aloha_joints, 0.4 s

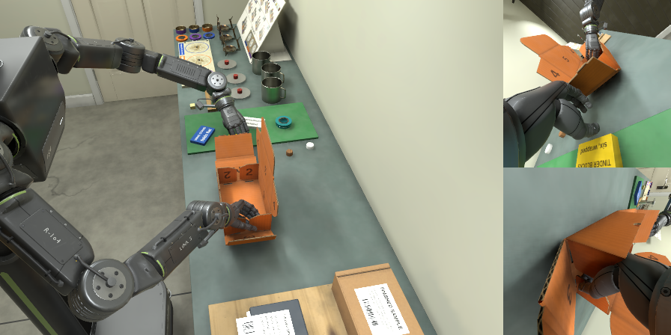R joints 44 37 -74 92 33 -33 -48, 567 -92 25, 75 -15 -64, -3 97 -26, 0, tips 13 33 104, 17 45 105, 4 44 105, -10 40 102, -23 42 91. L joints 47 50 -65 68 128 -49 -92, 554 246 49, 18 -26 -95, -25 92 -30, 29, tips 12 -19 104, 17 -60 106, 3 -60 106, -10 -61 102, -23 -62 92. Torso joints 831. Base. Camera 493 -759 889, 8 72 -69, 99 -13 -2
[0.825, 0.876, -1.142, 1.188, 2.231, -0.862, -1.605, 0.35, 0.012, -0.019, 0.104, 0.017, -0.060, 0.106, 0.003, -0.060, 0.106, -0.010, -0.061, 0.102, -0.023, -0.062, 0.092, 0.775, 0.639, -1.294, 1.599, 0.574, -0.574, -0.835, 0.00, 0.013, 0.033, 0.104, 0.017, 0.045, 0.105, 0.004, 0.044, 0.105, -0.010, 0.040, 0.102, -0.023, 0.042, 0.091, 0.831, 0.000, 0.000, 0.000]

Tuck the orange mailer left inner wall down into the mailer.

[0.841, 0.895, -1.167, 1.361, 2.202, -0.727, -1.567, 0.48, 0.012, -0.013, 0.104, 0.017, -0.066, 0.106, 0.003, -0.066, 0.106, -0.010, -0.067, 0.102, -0.023, -0.068, 0.092, 0.752, 0.634, -1.286, 1.581, 0.529, -0.545, -0.830, 0.00, 0.015, 0.050, 0.097, 0.016, 0.034, 0.101, 0.004, 0.041, 0.105, -0.010, 0.039, 0.101, -0.023, 0.042, 0.091, 0.831, 0.000, 0.000, 0.000]
